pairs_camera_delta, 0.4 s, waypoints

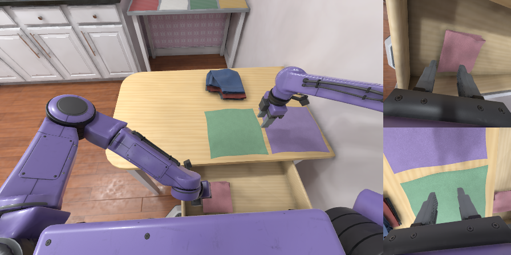R 298 -31 654, 0 54 84, 4 84 -54, 41. L 43 262 614, 29 49 82, 96 -20 -21, 42. Base. Head -3 58. Camera 1433, 0 -53 -85

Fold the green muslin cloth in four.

R: position x=+2 y=+0 z=+4 | L: position x=+9 y=-70 z=-47 rotation rx=-3.3 ry=-14.8 rz=-7.2
